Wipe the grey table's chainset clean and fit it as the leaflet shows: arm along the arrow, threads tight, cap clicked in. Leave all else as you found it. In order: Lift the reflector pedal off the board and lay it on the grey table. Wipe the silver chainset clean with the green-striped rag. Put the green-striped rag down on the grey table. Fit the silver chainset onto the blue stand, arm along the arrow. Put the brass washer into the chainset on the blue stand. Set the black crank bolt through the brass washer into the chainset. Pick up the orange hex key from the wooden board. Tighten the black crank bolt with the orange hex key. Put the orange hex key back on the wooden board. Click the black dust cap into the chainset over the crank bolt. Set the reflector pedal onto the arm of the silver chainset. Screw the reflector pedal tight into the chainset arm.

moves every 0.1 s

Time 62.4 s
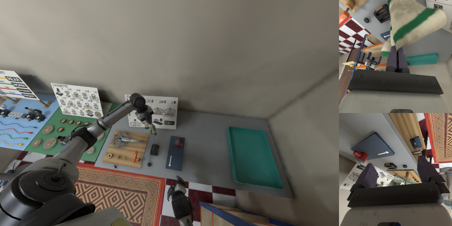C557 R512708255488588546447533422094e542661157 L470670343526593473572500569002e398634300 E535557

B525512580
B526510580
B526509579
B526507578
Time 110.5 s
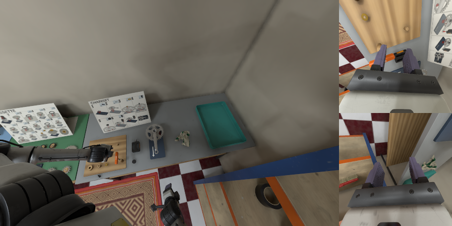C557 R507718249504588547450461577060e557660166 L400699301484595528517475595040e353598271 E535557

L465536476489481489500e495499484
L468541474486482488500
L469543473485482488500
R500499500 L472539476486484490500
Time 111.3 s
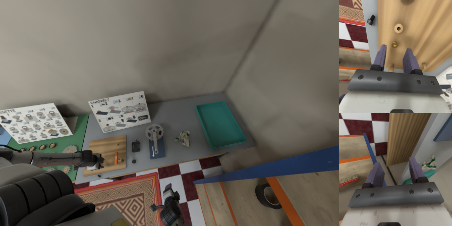C557 R507718249504588547450461577060e557660166 L383720287500600500480500598040e353601268 E535557

hold
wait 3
L501500500
hold
hold
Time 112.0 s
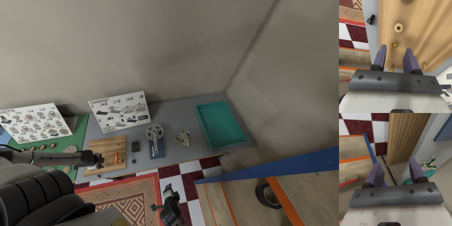C557 R507718249504588547450461577060e557660166 L384720287500600500480500598040e353601268 E535557

hold
L499519500
L499535500
L502531499
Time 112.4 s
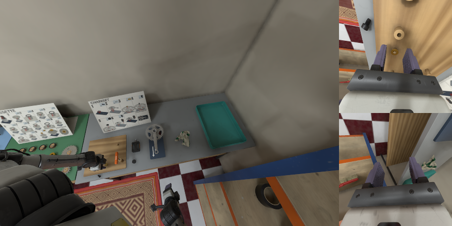C557 R507718249504588547450461577060e557660166 L383730287500600500480500598040e356608266 E535557

R500500500 L501518500
L498508501
L499502500
hold
L500500500500500500497
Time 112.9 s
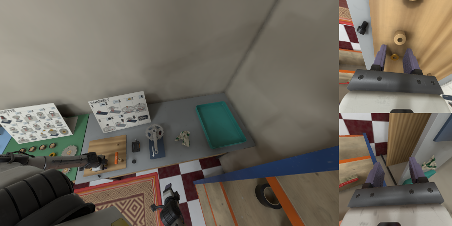C557 R507718249504588547450461577060e557660166 L383733287500600500481500598040e358612265 E535557

L500500500
hold
L500500500500500500497
hold
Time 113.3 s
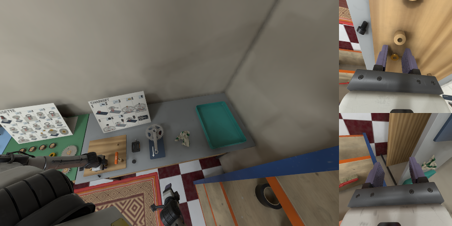C557 R507718249504588547450461577060e557660166 L383733287500600500481500598034e358612265 E535557

L500500500500500500497
hold
L500499500500500500497
hold
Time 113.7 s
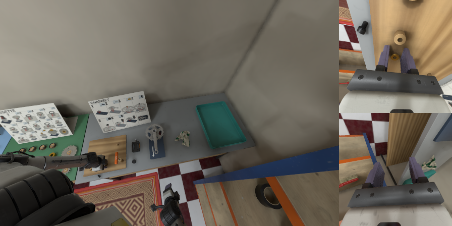C557 R507718249504588547450461577060e557660166 L383733287500600500481500598028e358612265 E535557

L500500500500500500497
hold
L500500500500500500497
hold
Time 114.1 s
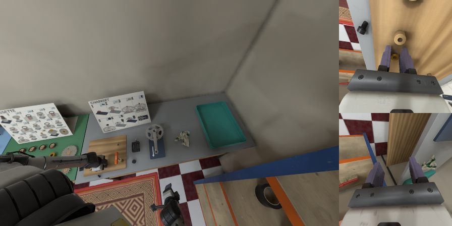C557 R507718249504588547450461577060e557660166 L383733287500600500481500598022e358612265 E535557

L500500500500500500497
hold
L500500500500500500497
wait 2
L500499500
L500492500
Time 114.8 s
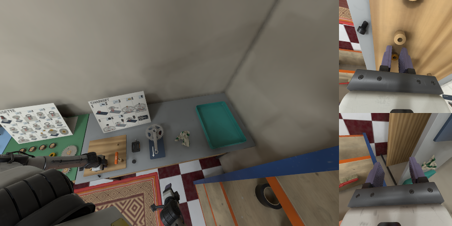C557 R507718249504588547450461577060e557660166 L383733287500600500481500598019e358612265 E535557

L500482500
L499473500
L499470500
L500480500
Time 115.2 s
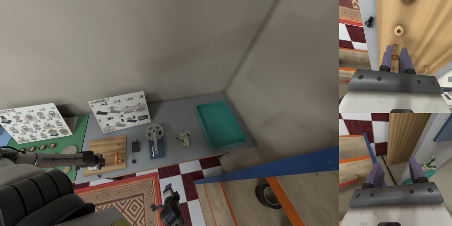C557 R507718249504588547450461577060e557660166 L383722287500600500481500598019e354602268 E535557

hold
hold
hold
L509480514505498503500e496493492
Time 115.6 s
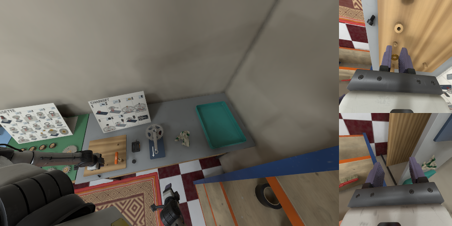C557 R507718249504588547450461577060e557660166 L383721287500600500481500598019e353601269 E535557

L518461527511496506500e492485488
L521455532513495507500
L522456532513495507500
L523456532513495506500
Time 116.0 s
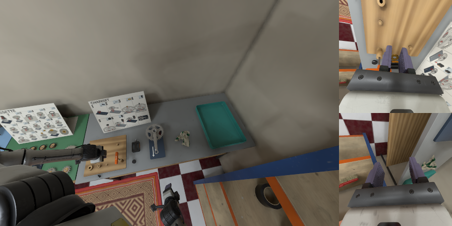C557 R507718249504588547450461577060e557660166 L392703300490598517475481595019e351595265 E535557

L525459531513494505500
L531467529512494502500
L539476528510495498500
L546486527508495494500
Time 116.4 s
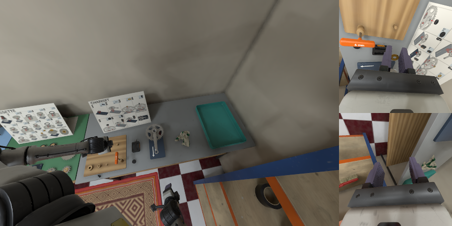C557 R507718249504588547450461577060e557660166 L406688312485593532468465588019e352599267 E535557

L551494526506494492500
L554498524505494490500
L555499523504494489500
L554500523502494489500
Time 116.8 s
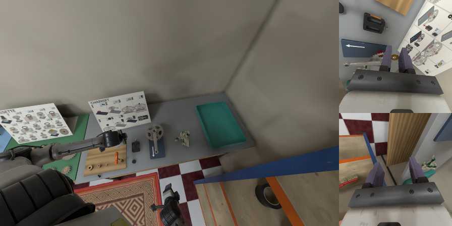C557 R507718249504588547450461577060e557660166 L429686324494592539455463581019e362617271 E535557

L554502523501494490500
L551508523497494491500
L548515523492493493500
L544522523486493497500
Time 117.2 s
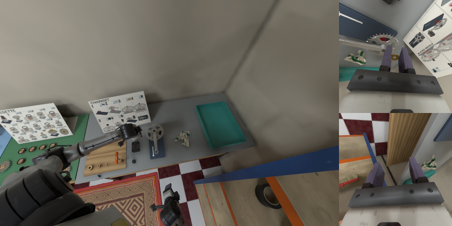C557 R507718249504588547450461577060e557660166 L451690334503594534443474578019e380636277 E535557

L542527522482494499500
L536525519482495500500
L528521515485495500500
L519515510489496501500
